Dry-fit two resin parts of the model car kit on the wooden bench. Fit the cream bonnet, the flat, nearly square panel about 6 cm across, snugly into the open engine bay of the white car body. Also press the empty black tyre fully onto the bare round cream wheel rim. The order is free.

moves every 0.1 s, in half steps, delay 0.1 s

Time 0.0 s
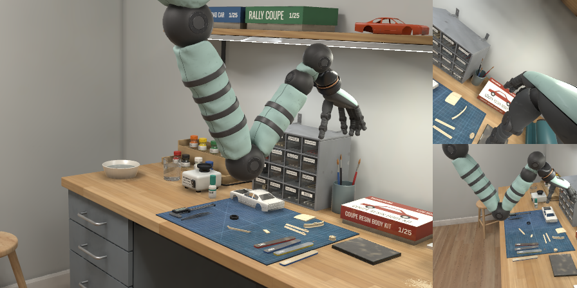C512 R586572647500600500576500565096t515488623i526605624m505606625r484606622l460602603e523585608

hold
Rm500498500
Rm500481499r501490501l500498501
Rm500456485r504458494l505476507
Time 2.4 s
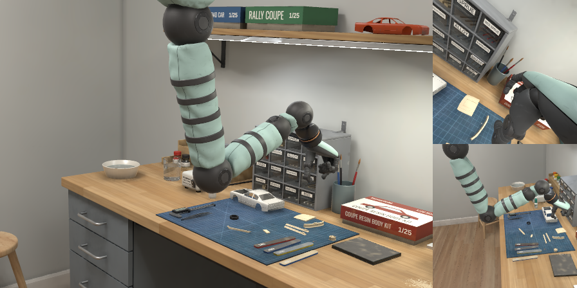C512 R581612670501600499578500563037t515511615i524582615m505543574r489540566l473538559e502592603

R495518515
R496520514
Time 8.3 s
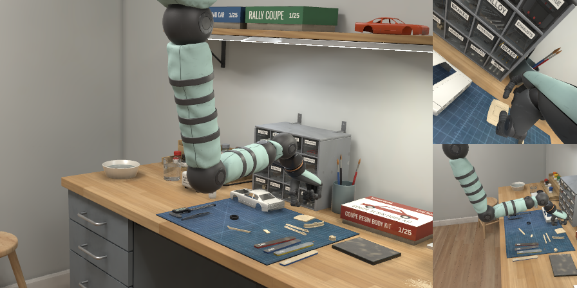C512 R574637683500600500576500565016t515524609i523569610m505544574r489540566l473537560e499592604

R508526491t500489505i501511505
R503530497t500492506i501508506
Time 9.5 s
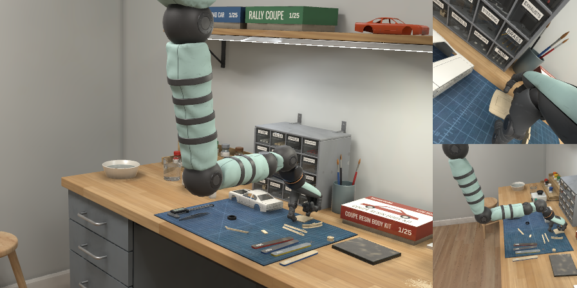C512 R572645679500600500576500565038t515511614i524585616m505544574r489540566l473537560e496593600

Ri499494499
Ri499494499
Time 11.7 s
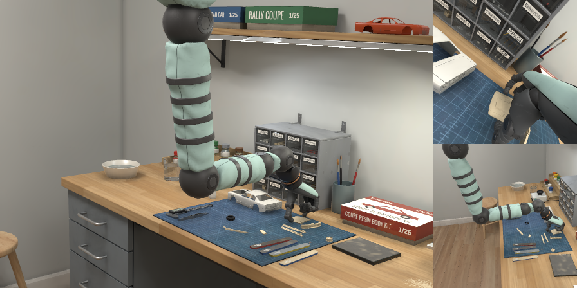C512 R570645678500600500576500565037t515510615i524582616m505544574r489540566l473537560e494594598

R497514500t500501500
R499516498t501503498i500498498
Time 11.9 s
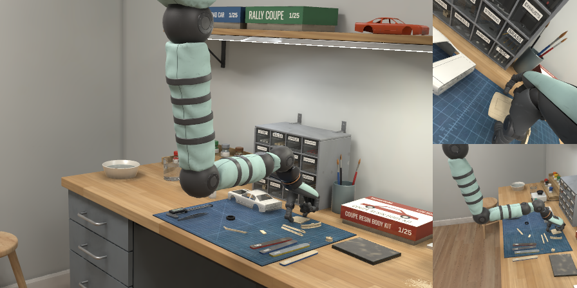C512 R570645678500600500576500565038t515509614i524582616m505544574r489540566l473537560e494594598

R497518497t501507494i500495494
hold
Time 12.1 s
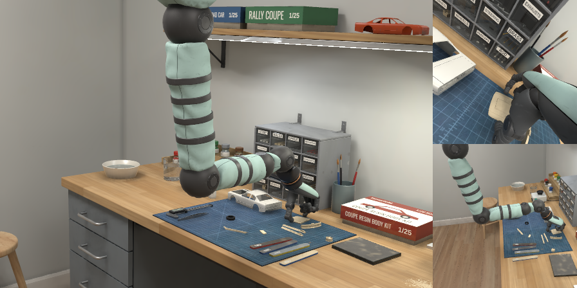C512 R570645678500600500576500565036t515511613i524581614m505544574r489540566l473537560e495594598

Rt500505497i499495497
R499506498t500500501i500499500
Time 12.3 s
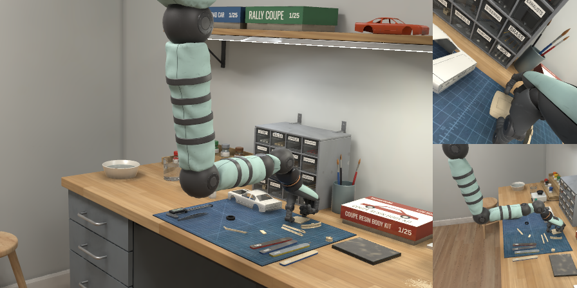C512 R570647678500600500576500565031t516515609i524579610m505544574r489540566l473537560e494594598

Rt500503500i500496500m500500499r500500499l500500499
Rt500504500i499495499m500500497r500500497l500500498
Rl500500497
Rm500500497r500500497
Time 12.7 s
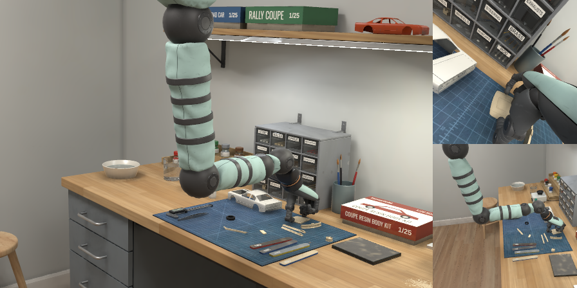C512 R570646678500600500576500565031t515515609i524578610m505544573r489540565l473537559e494594598

Rt501505500i500494499m500500497r500500497l500500498
Rt501506499m500500497l500500498
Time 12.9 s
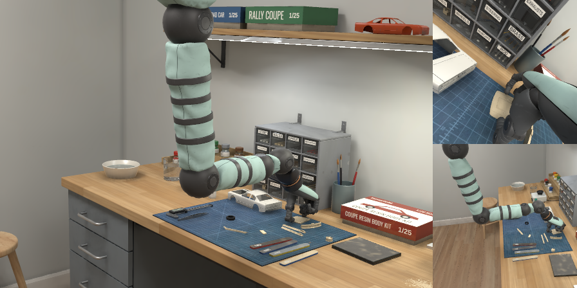C512 R570646678500600500576500565031t515515609i524578610m505544571r489540563l473537557e494594598

R499504498t501507499i500493498m500500497r500500497l500500498
R499500498t501506499m500500497l500500498
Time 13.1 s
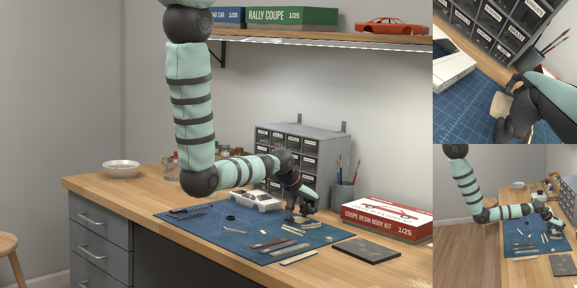C512 R570646678500600500576500565031t515515609i524578610m505544569r489540561l473537556e494594598

R499494498i500494499m500500497r500501497l500501498
R499486498t501505499i500495499m500500497l500501498
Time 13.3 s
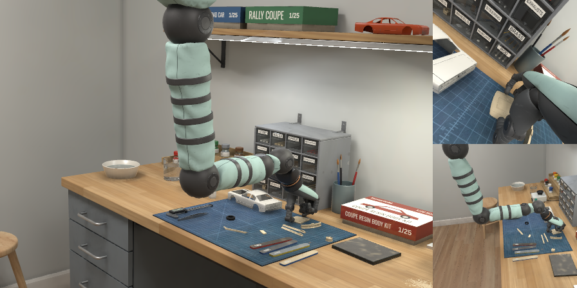C512 R570646678500600500576500565031t515515609i524578610m505544567r489540559l473537554e494594598

R500476500m500501498r500501499
R500446500r500502499l500501499
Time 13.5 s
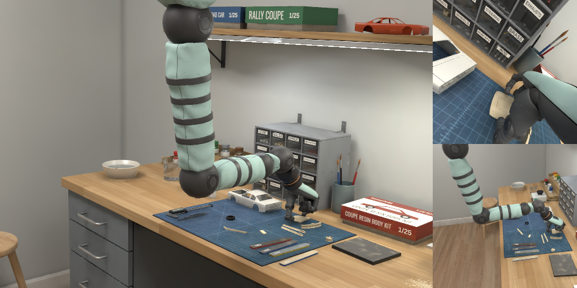C512 R570645678500600500576500565031t515515609i524578610m505544565r488541558l473538553e494594598

R500418500r500501500
R500426500m500500501l500501500
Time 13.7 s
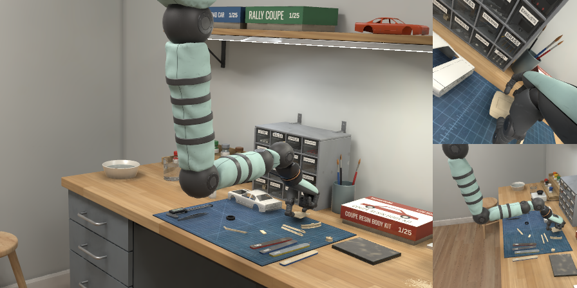C512 R570640677500600500576500565031t515515609i524578610m505545564r488541557l473539552e494594598

R498452501t501504500i500496499r500500501
R501476502t500504500
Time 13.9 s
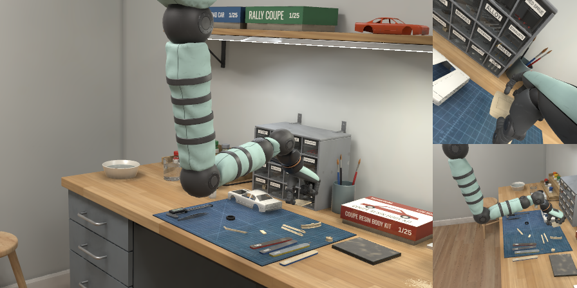C512 R570631677500600500576500565031t515515609i524578610m505545564r488542557l472539552e495594599

R501492502l500500501
Rt500504499
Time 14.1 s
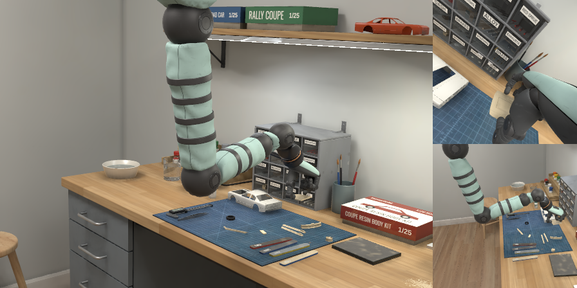C512 R570628678500600500576500565031t516515609i524578610m505545565r488542558l472539552e495593600

Rm500500501
hold
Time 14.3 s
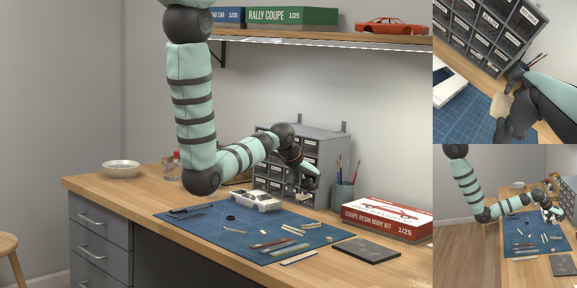C512 R570628678500600500576500565031t515515609i524578610m505545565r488542558l472539553e496593600

hold
B498503500
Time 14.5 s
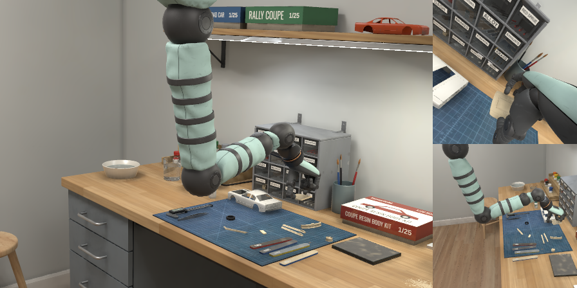C512 R570628678500600500576500565031t515515609i524578610m505545566r488542558l472539553e496593600

B490511500
B480523500
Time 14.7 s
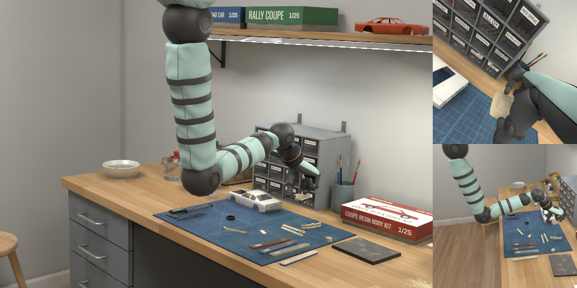C512 R569628678500600500576500565031t515515609i524578610m505545566r488542558l472539553e495593600

B471533500
B466540500
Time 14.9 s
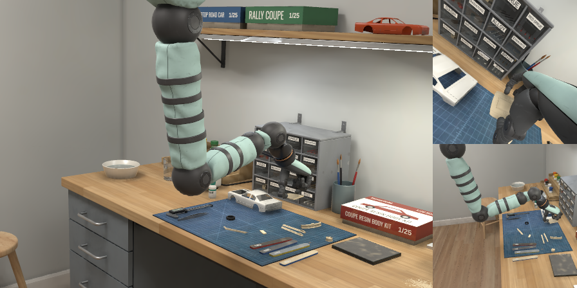C512 R561628679500600500576500565031t515515609i524578610m505545566r488542558l472539553e489593601

B464542501
B466540501
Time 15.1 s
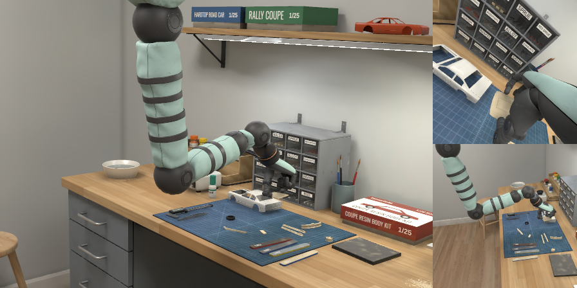C512 R549628681500600500576500565031t515515609i524578610m505545566r488542558l472539553e478593603

B471533500
B479524500
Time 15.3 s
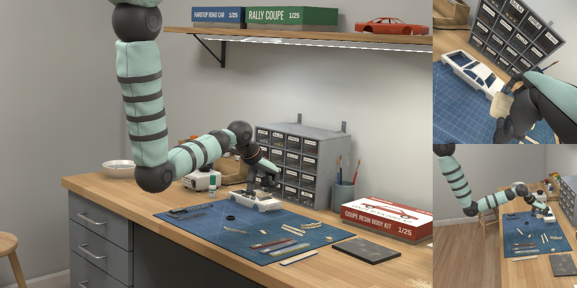C512 R538628683500600500576500565031t515515609i524578610m505545566r488542558l472539553e466593605

B490512500
hold
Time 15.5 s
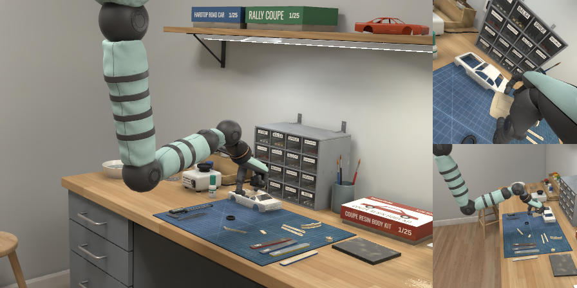C512 R531628684500600500576500565031t515515609i524578610m505545566r488542558l472539553e458593606

hold
hold
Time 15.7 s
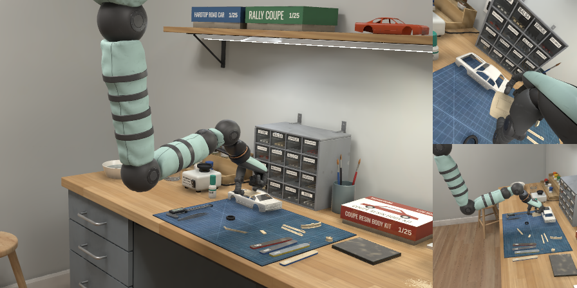C512 R532628684500600500576500565031t515515609i524578610m505545566r488542558l472539553e457593606

hold
hold
R503502534500506500500
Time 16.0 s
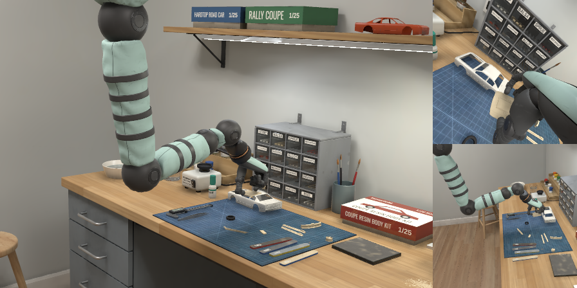C512 R532628684500600500576500565031t515515609i524578610m505545566r488542558l472539553e458593606

R506502571500512500500
R508498588500514500500
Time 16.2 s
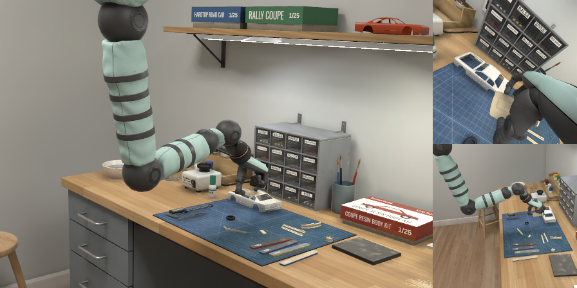C512 R532629686500600499577500564031t515515609i524578610m505545566r488542558l472539553e459593609

R505502583500516500500
R505502580500516500500
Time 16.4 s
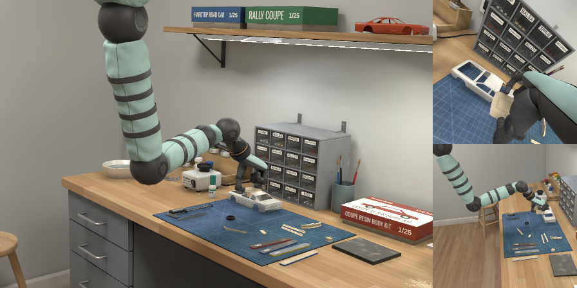C512 R533628696500600500580500559031t515515609i524578610m505545566r488542558l472539553e462591617

R505502580500514500500
R505502561500510500500
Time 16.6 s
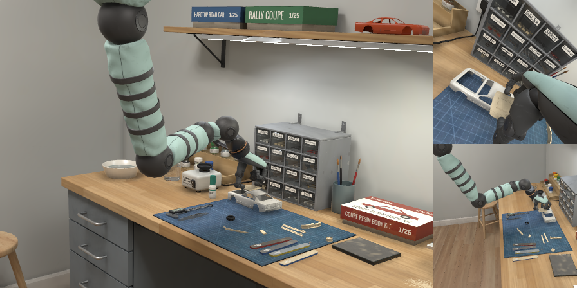C512 R534629705500600500584500554031t515515609i524578610m505545566r488542558l472539553e465588626

R503500537500508500500
R502500517
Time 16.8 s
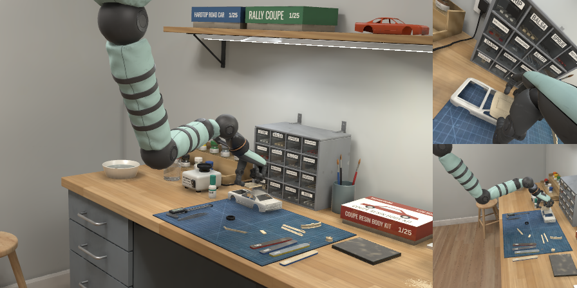C512 R534629712499600500586501551031t515515609i524578610m505545566r488542558l472539553e467584633

hold
hold
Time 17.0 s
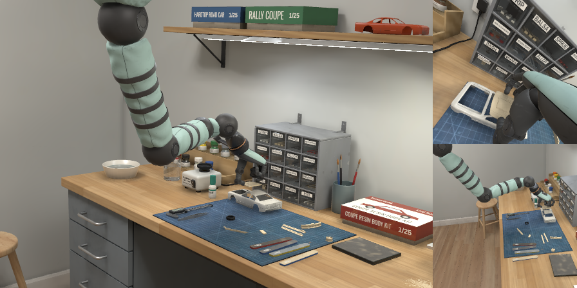C512 R534629714499600500587501549031t515515609i524578610m505545566r488542558l472539553e467583636

R500500500
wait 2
R483508533
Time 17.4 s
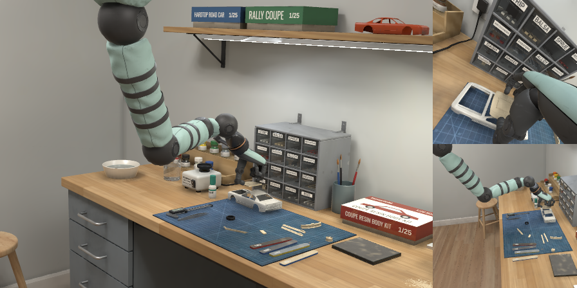C512 R535629714500600500587500549031t515515609i524578610m505545566r488542558l472539553e467583636

R468518564500502500500t502504499r500500501
R468526561
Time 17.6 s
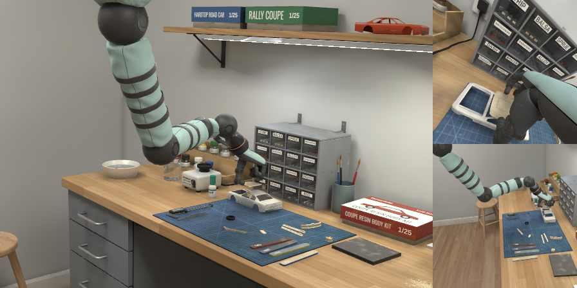C512 R533630717499600500587501549031t515515609i524578610m505545566r488542558l472539553e467582637

R482534537
R492538515
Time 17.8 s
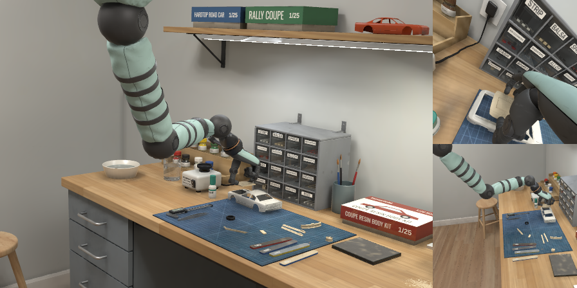C512 R530632725500600500588501548031t516515609i524578610m505545566r488542559l472539553e466580642

R497532505
R502520499
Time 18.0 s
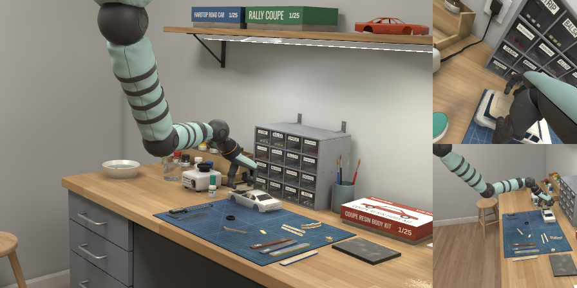C512 R529637726500600499588501548031t516515609i524578610m505545566r488542559l472539553e466579643

R502508499
R500502500
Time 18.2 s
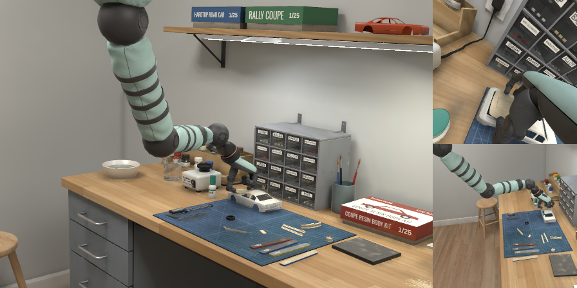C512 R529639726500600499588501548031t516515609i524578610m505545566r488542559l472539553e467579643

hold
hold
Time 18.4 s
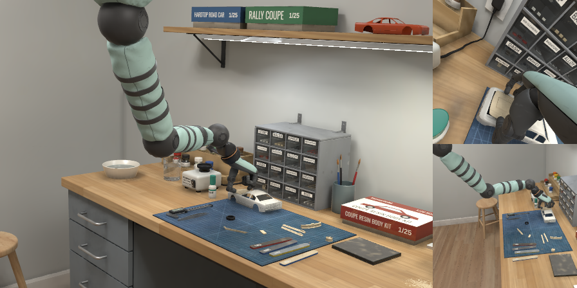C512 R529639726500600500588500548031t516515609i524578610m505545566r488542559l472539553e467579643

R500498500t500502500i500498500
R500494500t500500499i500499500
R500492500t500499501i500501501
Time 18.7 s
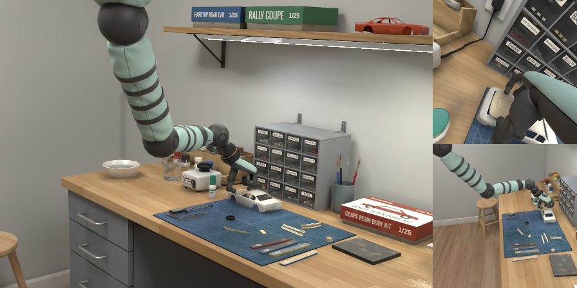C512 R529639726500600500588500548031t516515609i524578610m505545566r488542559l472539553e467579643

R500490500t500500501
R500484500t500499502i500501502m500500501r500500501l500500501
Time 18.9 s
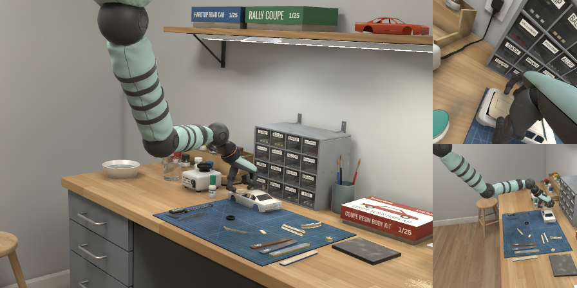C512 R529638726500600500588500548032t516514609i524579611m505545566r488542559l472539553e466579643

R500474500t499496505i500504505m500499504r500499504l500499503
R503464495m500499505r500499505l500499504
